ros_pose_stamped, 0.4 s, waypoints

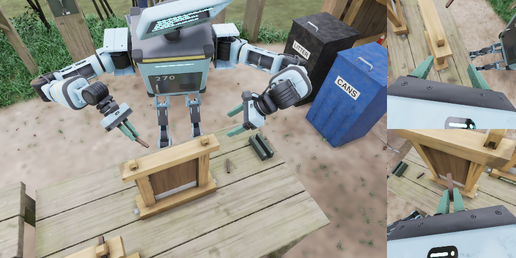R 481 -180 339, 47 55 -70, 80 -60 6, 11. L 531 179 425, -15 -66 -73, -97 22 0, 82. Base. Camera 1062 -1 1071, -63 6 -78, 10 99 -1
right_pose: {position: {x: 0.4813, y: -0.1795, z: 0.3394}, orientation: {x: -0.819, y: -0.421, z: -0.361, w: 0.147}}
right_gripper: {position: 0.0107}
left_pose: {position: {x: 0.5308, y: 0.1791, z: 0.4248}, orientation: {x: 0.580, y: -0.728, z: 0.228, w: 0.286}}
left_gripper: {position: 0.0818}
base: {forward: 0.0000, left: 0.0000, turn_left: 0.000}

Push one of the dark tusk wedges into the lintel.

right_pose: {position: {x: 0.5135, y: -0.1934, z: 0.3782}, orientation: {x: -0.869, y: -0.217, z: -0.435, w: 0.090}}
right_gripper: {position: 0.0012}
left_pose: {position: {x: 0.5310, y: 0.1790, z: 0.4248}, orientation: {x: 0.580, y: -0.726, z: 0.232, w: 0.287}}
base: {forward: -0.0001, left: 0.0003, turn_left: 0.000}
